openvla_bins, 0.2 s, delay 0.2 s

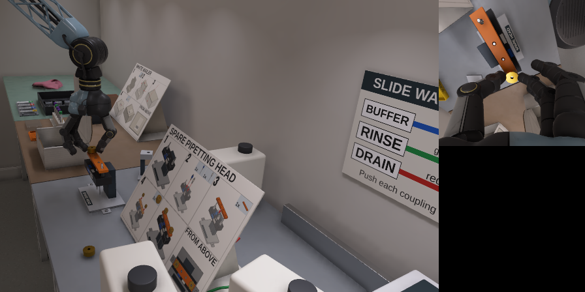R -387 -2 1107, -10 93 36, -100 -8 -6, 22, tips 0 -24 176, 30 47 178, 0 22 177, -30 46 178. Camera 592, 8 -93 -37

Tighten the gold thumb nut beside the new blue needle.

128 128 128 128 128 128 81 128 132 128 128 128 128 128 129 128 128 128 128
